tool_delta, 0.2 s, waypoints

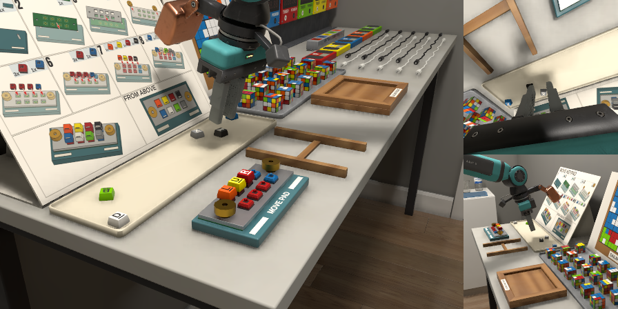R -15 232 701, -21 97 16, -63 0 -78, 24. Camera 293, 0 40 92, 100 1 0

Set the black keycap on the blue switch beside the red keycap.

R468469516502491506500
